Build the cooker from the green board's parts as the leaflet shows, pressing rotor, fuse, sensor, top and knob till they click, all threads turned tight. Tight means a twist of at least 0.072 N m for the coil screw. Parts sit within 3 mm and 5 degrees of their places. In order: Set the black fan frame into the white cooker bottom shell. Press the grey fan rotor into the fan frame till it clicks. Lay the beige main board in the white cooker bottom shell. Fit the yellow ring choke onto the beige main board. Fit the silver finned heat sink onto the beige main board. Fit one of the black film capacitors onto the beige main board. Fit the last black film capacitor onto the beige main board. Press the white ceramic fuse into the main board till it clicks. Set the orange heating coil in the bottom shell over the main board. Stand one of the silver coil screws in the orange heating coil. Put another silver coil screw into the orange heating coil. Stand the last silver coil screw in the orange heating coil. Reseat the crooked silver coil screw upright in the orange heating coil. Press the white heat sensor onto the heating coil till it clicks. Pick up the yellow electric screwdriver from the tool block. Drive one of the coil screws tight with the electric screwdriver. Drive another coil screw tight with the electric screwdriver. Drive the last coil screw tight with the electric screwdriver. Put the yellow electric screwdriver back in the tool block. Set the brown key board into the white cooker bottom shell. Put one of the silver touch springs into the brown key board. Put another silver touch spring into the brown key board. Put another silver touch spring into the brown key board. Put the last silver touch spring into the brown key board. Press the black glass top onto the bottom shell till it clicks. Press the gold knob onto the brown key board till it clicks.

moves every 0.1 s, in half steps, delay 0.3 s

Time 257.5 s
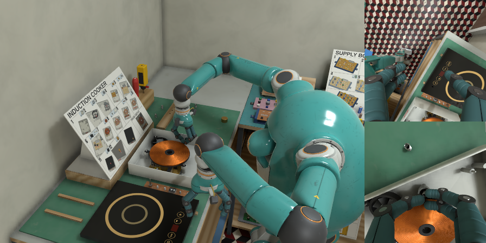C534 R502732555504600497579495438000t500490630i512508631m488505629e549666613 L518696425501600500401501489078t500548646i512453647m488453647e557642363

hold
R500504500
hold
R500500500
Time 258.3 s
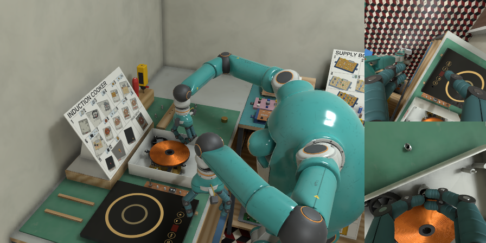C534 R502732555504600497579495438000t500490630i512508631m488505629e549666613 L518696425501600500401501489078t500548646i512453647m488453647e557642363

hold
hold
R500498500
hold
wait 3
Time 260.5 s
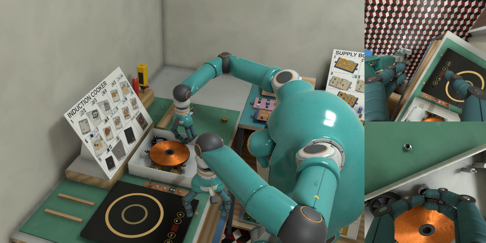C534 R502732555504600497579495438000t500490630i512508631m488505629e549666613 L518696425501600500401501489078t500548646i512453647m488453647e557642363

hold
hold
hold
hold
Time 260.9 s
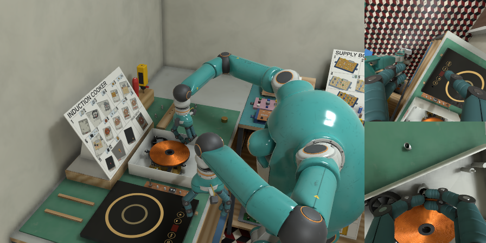C534 R502732554504600497579495438000t500490630i512508631m488505629e549666613 L518696425501600500401501489078t500548646i512453647m488453647e557642363

R502502499t500503498
hold
R500504500
hold
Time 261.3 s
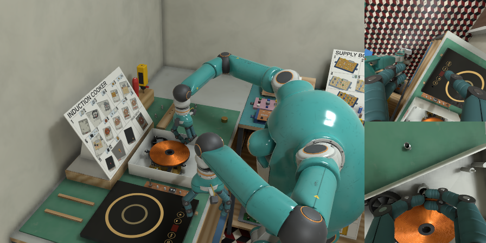C534 R502732554504600497579495438000t500490630i512508631m488505629e549666613 L518696425501600500401501489078t500548646i512453647m488453647e557642363

R500500500
hold
hold
hold
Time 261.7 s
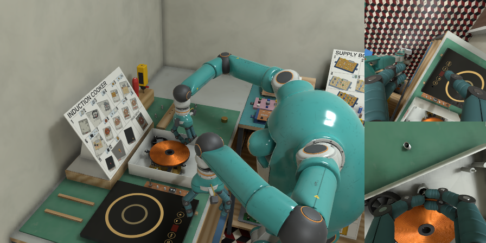C534 R502732554504600497579495438000t500490629i512508631m488505629e549666613 L518696425501600500401501489078t500548646i512453647m488453647e557642363

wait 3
R500498500
hold
R497498499
hold
hold
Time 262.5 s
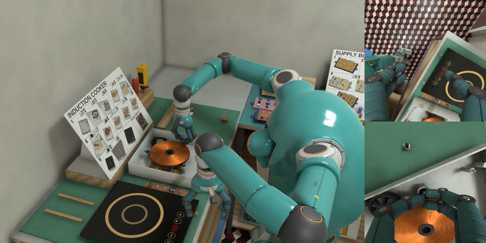C534 R502732554504600497579495438000t500490629i512508631m488505629e549666613 L518696425501600500401501489078t500548646i512453647m488453647e557642363

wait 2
R500502500
hold
R500504500
hold
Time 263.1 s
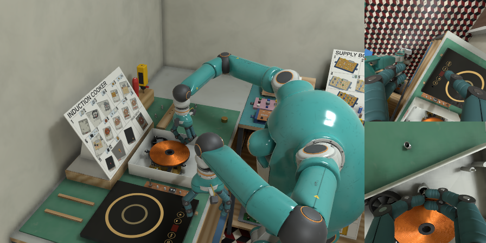C534 R501732554504600497579495438000t500490629i512508631m488505629e549666613 L518696425501600500401501489078t500548646i512453647m488453647e557642363

R500500500
hold
hold
hold
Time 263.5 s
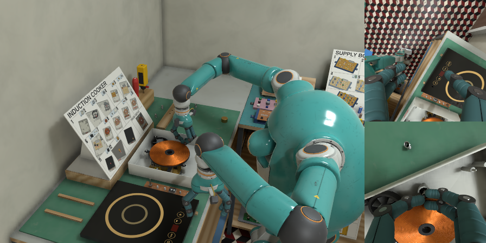C534 R501732554504600497579495438000t500490629i512508631m488505629e549666613 L518696425501600500401501489078t500548646i512453647m488453647e557642363

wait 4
R500498500
hold
hold
R498500501
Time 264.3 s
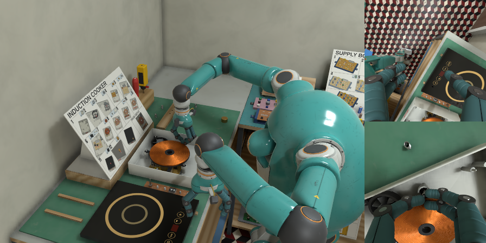C534 R501732554504600497579495438000t500490629i512508631m488505629e548666613 L518696425501600500401501489078t500548646i512453647m488453647e557642363

hold
hold
hold
hold
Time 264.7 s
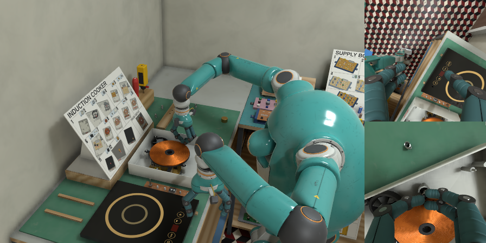C534 R501732554504600497579495438000t500490629i512508631m488505629e549666613 L518696425501600500401501489078t500548646i512453647m488453647e557642363

R500502500
hold
R500502500
R500502500
R500504500
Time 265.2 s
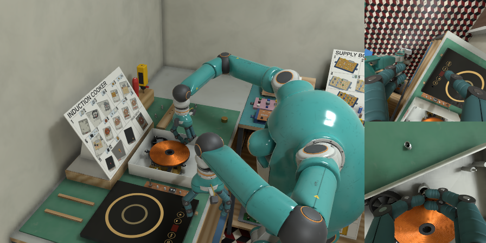C534 R501732554504600497579495438000t500490629i512508631m488505629e548666613 L518696425501600500401501489078t500548646i512453647m488453647e557642363

hold
R500502500
hold
R500502500
hold
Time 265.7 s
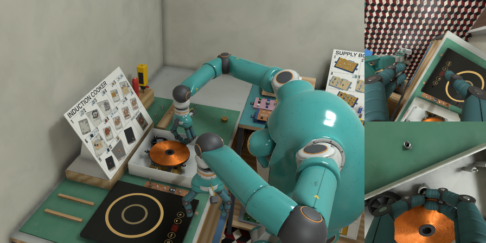C534 R501733554504600497579495438000t500490629i512508631m488505629e548666613 L518696425501600500401501489078t500548646i512453647m488453647e557642363

hold
hold
Rt500501499i500498499
Rt500501500i500499500
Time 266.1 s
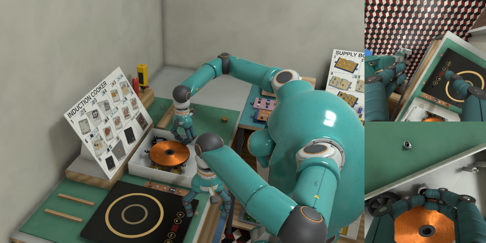C534 R501733554504600497579495438000t500490629i512508631m488505629e549666613 L518696425501600500401501489078t500548646i512453647m488453647e557642363

Rt500498500i500502500m500502500
Rt500497500i500503500m500503500
Rt500495500i500504500m500505500
Rt500494500i500506500m500508501
Rt500496500
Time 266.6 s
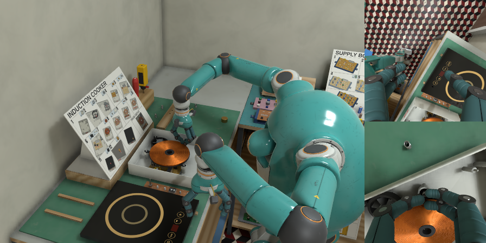C534 R501733554504600497579495438000t500490630i512509631m488505629e549666613 L518696425501600500401501489078t500548646i512453647m488453647e557642363

hold
Rm500504502
hold
R500500500m500504502
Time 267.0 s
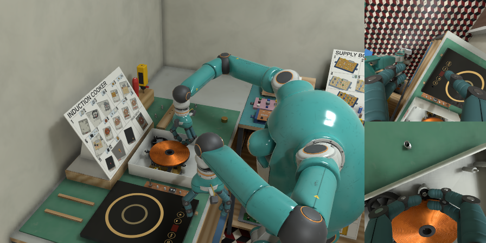C534 R501733554504600497579495438011t500484630i512514631m488512629e549666613 L518696425501600500401501489078t500548646i512453647m488453647e557642363

R500496500
R500490500
R500486500m500501500
R498478512m500499500
R498468531500498500500m500498499
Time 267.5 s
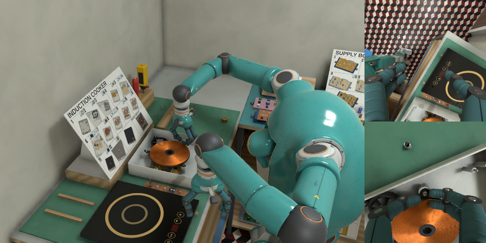C534 R501732554504600497579495438015t500483630i512515631m488516631e549666613 L518696425501600500401501489078t500548646i512453647m488453647e557642363

R496470562500494500500
R492486594501490502500
R490500615501488502500
R490504621501486502500
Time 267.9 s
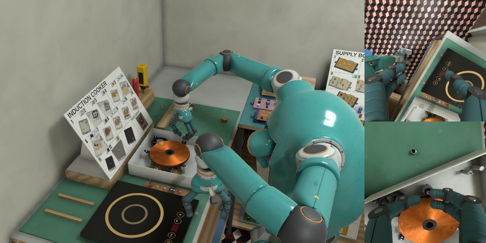C534 R501727559504600497579495440015t500483630i512515631m488516631e550664614 L518696425501600500401501489078t500548646i512453647m488453647e557642363

R490504621503488503500
R490504621503488503500
R490504621503488501500
R488506622501488502500
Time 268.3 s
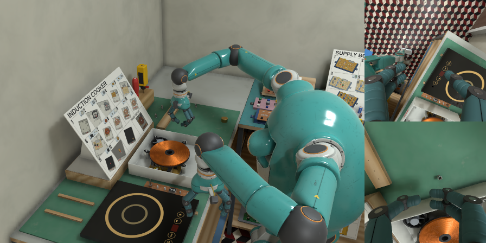C534 R499727583503600497585496447014t500483630i512515631m488515631e561660622 L518696425501600500401501489078t500548646i512453647m488453647e557642363

R488504622502488504500
R490504621503486503500
R490504621503486501500
R489506619503488501500
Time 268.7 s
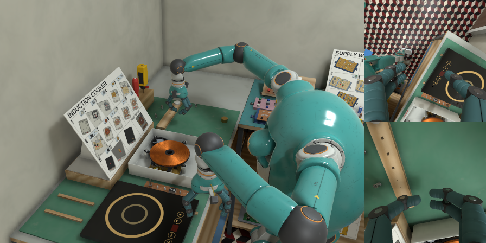C534 R496728609502600498589497454014t500483630i512515631m488515631e568659625 L518696425501600500401501489078t500548646i512453647m488453647e558642363

R489506613503488503500
R491510603503488503500
R493514577503492501500
R496518541
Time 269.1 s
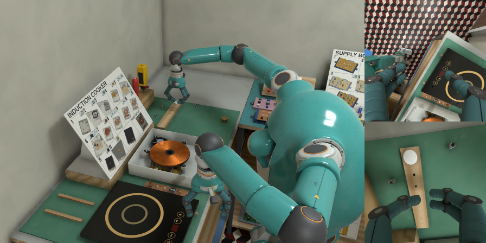C534 R494729635501600499593499462014t500483630i512515631m488515631e568661625 L518696425501600500401501489078t500548646i512453647m488453647e558642363

R495516515
R498510505
R498506501
hold
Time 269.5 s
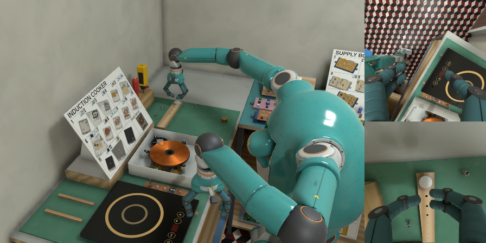C534 R493732649500600499594499467014t500483630i512515631m488515631e563664623 L518696425501600500401501489078t500548646i512453647m488453647e557642363

hold
hold
hold
hold
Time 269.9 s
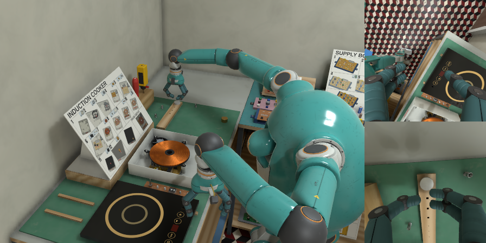C534 R492733649500600500594500467014t500483630i512515631m488515631e562665622 L518696425501600500401501489078t500548646i512453647m488453647e557642363

R505504507t500492500i500508499m500509500
R508508514t500487500i500513499m500513500
R507510517
R505508511
R503506507i500503500
R502506506
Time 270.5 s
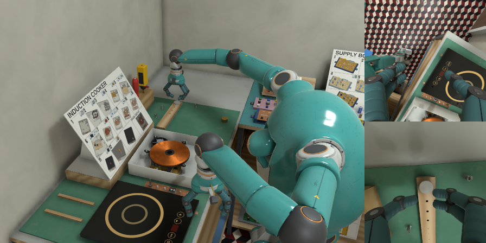C534 R494734651500600500594500467031t500475630i512523630m488523631e562666622 L518696425501600500401501489078t500548646i512453647m488453647e557642363

R502516504m500501500
R501528502
R500530500
R499524498
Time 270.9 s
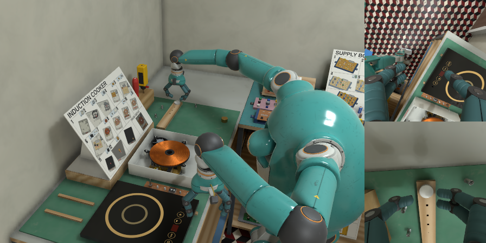C534 R494736653500600500594500467040t500470629i512528630m488528631e562666622 L518696425501600500401501489078t500548646i512453647m488453647e557642363

R500514500
hold
hold
hold
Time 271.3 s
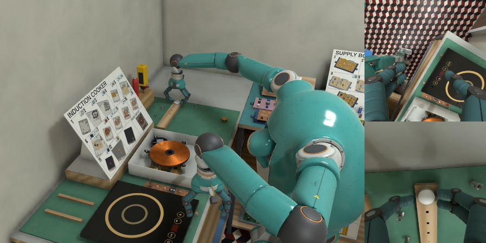C534 R494741653500600500594500467041t500470630i512528630m488528631e561669622 L518696425501600500401501489078t500548646i512453647m488453647e557642363

Rt500506500i500495500m500495500
hold
Rm500495500
Ri500495500m500495500
Rt500502500i500495500m500495500
Rm500495500
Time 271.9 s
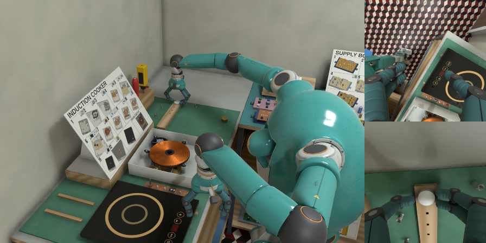C534 R494742653500600500594500467034t500474630i512525630m488525631e561670622 L518696425501600500401501489078t500548646i512453647m488453647e557642363

Rt500503500i500495500m500495500
Rt500503500i500495501m500495500
Rt500499500m500500499
Rt500502498i500499499m500497498
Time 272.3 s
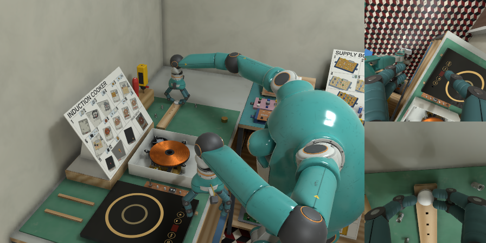C534 R494742653500600500594500467025t500477630i512519630m488520631e561669622 L518696425501600500401501489078t500548646i512453647m488453647e557642363

Rt500507496i500495496m500494496
Rt500510495i500494495m500492496
R500484500t500509496m500492497
R500454500t500510495i500492496m500491497
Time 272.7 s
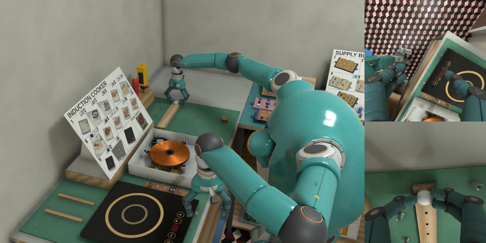C534 R494741653500600500594500467024t500477630i512517631m488519631e561669622 L518696425501600500401501489078t500548646i512453647m488453647e557642363

R498424496t500511495
R500406489
R498418464500490500500m500491496
R496452428500474500500i500491496m500490496e526462511
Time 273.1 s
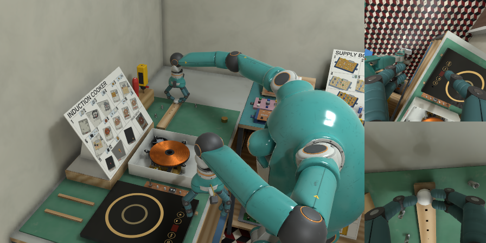C534 R494737653500600500594500467024t500477630i512517630m488519631e562667622 L518696425501600500401501489078t500548646i512453647m488453647e557642363

R494484403500464500500t500511494
R494498394500464500500t500512494
R494504392499464498500i500490495m500489495
R491504391499464498500t500513493
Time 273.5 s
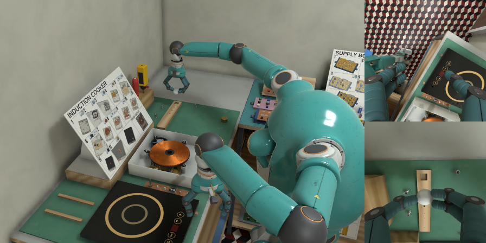C534 R493721645500600500597500475023t500478630i512518630m488519631e566658624 L518696425501600500401501489078t500548646i512453647m488453647e557642363

R491504391498466501500t500514492i500489494m500488494
R492506393498466501500
R492506393500464500500
R494504392499464498500
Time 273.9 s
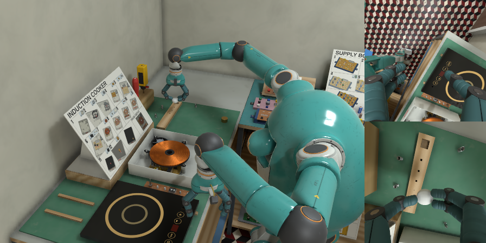C534 R492722619500600501600500506023t500478630i512517631m488519631e567657625 L518696425501600500401501489078t500548646i512453647m488453647e557642363

R492504393497464499500
R492504393498464501500
R492506393500466500500
R492504393500466500500e451508466
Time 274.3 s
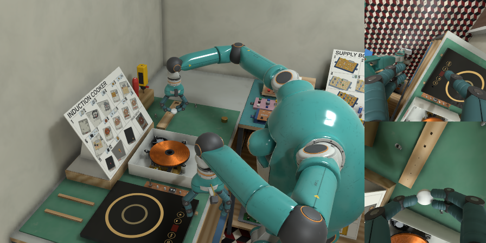C534 R491722599500600501596500528023t500478630i512517631m488519631e562659622 L518696425501600500401501489078t500548646i512453647m488453647e557642363

R492504393500464500500e447506462
R492504393498464501500
R494506392497466499500
R493502395500466500500
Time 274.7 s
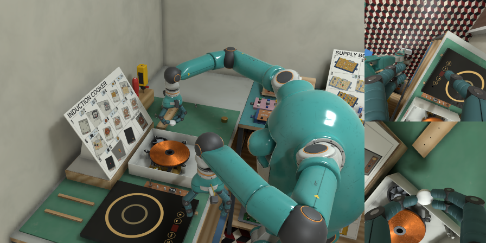C534 R489723575500600500585500552023t500478630i512517631m488519631e553662616 L518696425501600500401501489078t500548646i512453647m488453647e557642363

R492506397500466500500
R493508405500466500500
R494512429500474500500
R497518462
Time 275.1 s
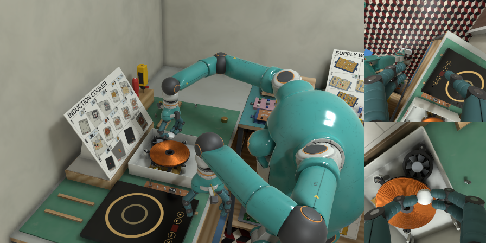C534 R488724552500600500568500573023t500478630i512517631m488519631e541664606 L518696425501600500401501489078t500548646i512453647m488453647e557642363

R499520487498498501500
R501512497
R499504498
R499502498
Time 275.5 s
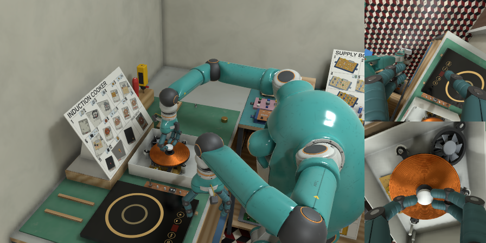C534 R487727537500600500554500584023t500478630i512517631m488519631e534667596 L518696425501600500401501489078t500548646i512453647m488453647e557642363

hold
hold
hold
hold
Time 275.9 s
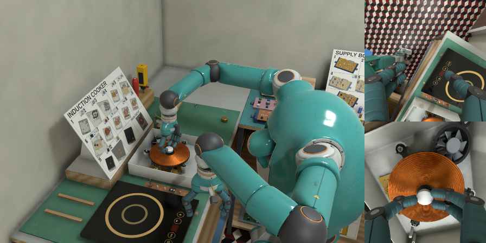C534 R487729536500600500554501584023t500478630i512517631m488519631e534668596 L518696425501600500401501489078t500548646i512453647m488453647e557642363

R501500502498500496500
R503500503494500492500
R503502503492500490500
R501506502
R500508500
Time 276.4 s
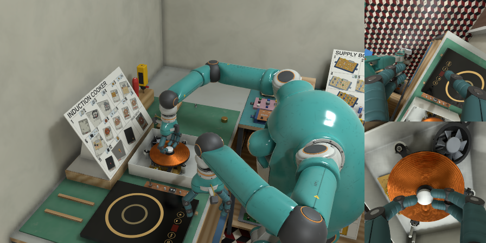C534 R487729537501600499554500584023t500478630i512517631m488519631e534668596 L518696425501600500401501489078t500548646i512453647m488453647e557642363

R500510500
R500510500
R500510500
R500508500
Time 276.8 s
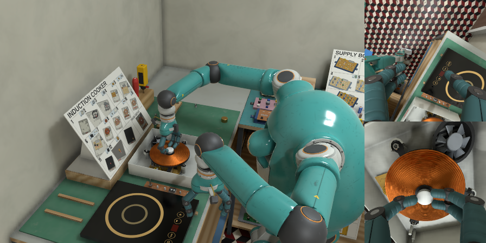C534 R487730537505600495554501584023t500478630i512517631m488519631e534669596 L518696425501600500401501489078t500548646i512453647m488453647e557642363

R500500500
hold
hold
hold
hold
